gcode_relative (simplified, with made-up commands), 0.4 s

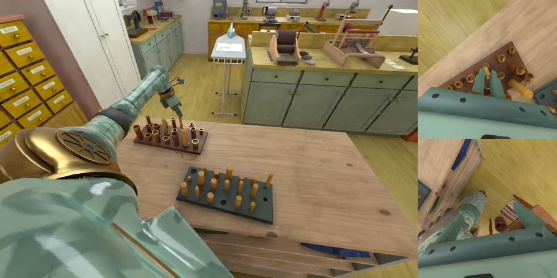R 329 -336 368, 0 1 -100, 0 -100 -1, 110. L 461 638 136, 30 -7 -95, -22 -98 1, 12. Base. Camera 95 59 613, 50 51 -70, 71 -70 0

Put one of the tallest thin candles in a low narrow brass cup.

T2 G91 G1 X4.5 Y-1.3 Z1.5 A0.0 B0.0 C0.0 S0.0
